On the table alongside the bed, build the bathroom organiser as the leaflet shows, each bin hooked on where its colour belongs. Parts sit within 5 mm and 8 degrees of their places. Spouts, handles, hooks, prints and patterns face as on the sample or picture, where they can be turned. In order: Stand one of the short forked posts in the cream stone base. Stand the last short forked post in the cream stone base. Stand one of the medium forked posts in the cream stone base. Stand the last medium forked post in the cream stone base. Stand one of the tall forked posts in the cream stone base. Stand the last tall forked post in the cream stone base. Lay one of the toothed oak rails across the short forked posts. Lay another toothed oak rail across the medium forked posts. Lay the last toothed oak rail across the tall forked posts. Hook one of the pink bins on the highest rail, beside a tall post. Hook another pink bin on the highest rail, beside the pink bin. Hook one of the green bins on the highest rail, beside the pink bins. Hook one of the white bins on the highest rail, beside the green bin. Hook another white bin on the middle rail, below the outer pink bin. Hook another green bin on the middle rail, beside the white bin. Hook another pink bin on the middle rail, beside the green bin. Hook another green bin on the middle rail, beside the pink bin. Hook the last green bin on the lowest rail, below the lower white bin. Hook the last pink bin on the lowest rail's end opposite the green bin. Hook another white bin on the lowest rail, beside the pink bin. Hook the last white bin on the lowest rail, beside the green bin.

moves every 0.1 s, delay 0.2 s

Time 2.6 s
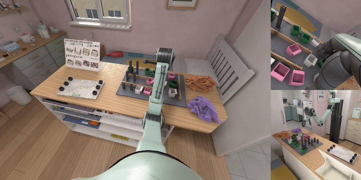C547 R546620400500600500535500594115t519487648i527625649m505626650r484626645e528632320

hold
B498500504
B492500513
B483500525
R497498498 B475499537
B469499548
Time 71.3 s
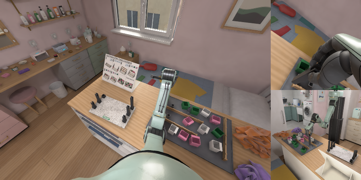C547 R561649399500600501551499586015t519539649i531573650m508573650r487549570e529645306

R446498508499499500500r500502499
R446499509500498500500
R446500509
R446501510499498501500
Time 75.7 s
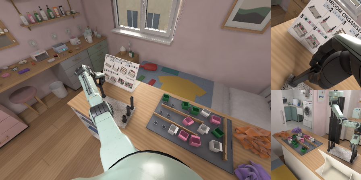C547 R427662424500600499537501593015t519538648i531572650m508572649r487552568e464614322

R501517500t501519494
R501518500m500491496
R500516499
R500512499
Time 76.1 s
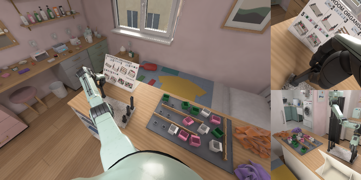C547 R427666425500600499537501593014t519539648i531572650m507572649r487552568e464615322

R501510499499500500500
hold
hold
R501505500
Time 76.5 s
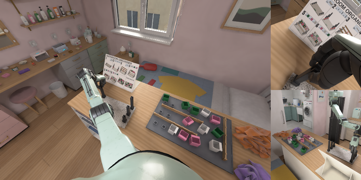C547 R427668425500600499537501593014t519539648i531572650m508572649r487552568e464615322

R501501499t501514496i499494498m500493498
R501501499t500505499i499498499m500498499
R501501500t500499500i500501500m500500499
hold
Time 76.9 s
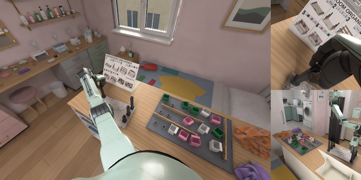C547 R427668424500600499537501593014t519539648i532572650m508572649r487552568e464615321

Rt500499500m500501500
Ri500501500
Rt500498500i500503500m500503500
Rt500495500i500507500m500506501r500498503
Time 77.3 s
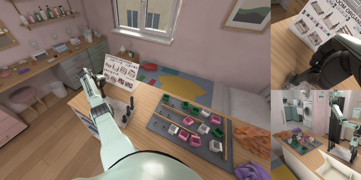C547 R427668424500600499537501593018t519537649i532573650m508573649r487552568e464615321

Rt500494500i499506500r500497507
Rt500497500m500504501r500497508
Rr500499507
Rr500500505
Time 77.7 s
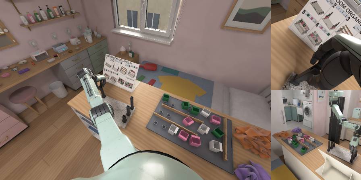C547 R427668424500600498537501593029t519532649i531580650m508579649r487549572e464615321

R500498500m500501500
R500489500r500500502
R501480500t500502500i500499500m500498500
R508473499500501500500t500505500i500496500m500495500
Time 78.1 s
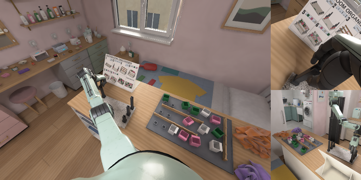C547 R427667424500600498537502593030t519532649i531580650m508580650r487549579e464615321

R517471499500503500500
R533479499500506499500t500504500i500496500m500495500
R548490498499509499500t500499500i500501500m501500500
R555498496499511499500t500505499i500498500m500498499r500500499
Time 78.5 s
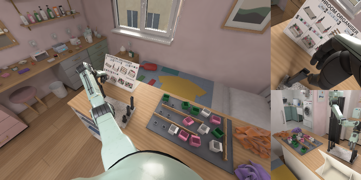C547 R432656424500600499540501592021t520536649i531577650m508576650r487549579e466616321

R556500496499511498500t500501500i500499500m500499500r500499500
R555502494499510498500i500499500m500499500
R554503493499510498500t501507498i499497499m500496499r500500499
R554505492499511498500t500500501i500499500m500500501r500500501
